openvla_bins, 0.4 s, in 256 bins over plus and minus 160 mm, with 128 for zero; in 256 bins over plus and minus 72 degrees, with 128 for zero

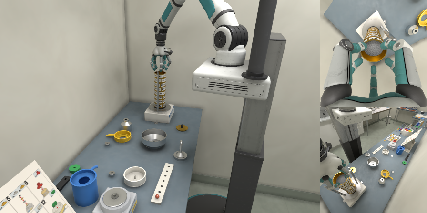R 1 -261 1518, -2 91 40, -97 -11 21, 63, tips 0 -39 147, 38 -12 147, 24 32 147, -23 32 147, -37 -12 147. Base. Camera 749, 1 -91 -41

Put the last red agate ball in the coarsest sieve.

127 111 108 128 128 128 75 128 131 128 126 128 128 126 126 128 130 126 128 130 128 128 128 128 128
